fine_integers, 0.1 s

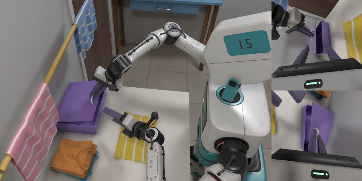R 649 -55 148, 57 4 -82, 82 6 57, 7. L 533 48 153, 81 -49 -33, -44 -13 -89, 70. Base. Camera 291 681 1054, 14 -66 -74, -98 -20 0
64873,-5479,14825,18143,19493,6140,749,53282,4784,15295,-14486,17699,-15419,6981,0,0,0

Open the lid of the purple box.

63097,-5619,14919,18089,19540,6038,622,52235,4875,15036,-13382,17234,-14777,3064,25,-2,0
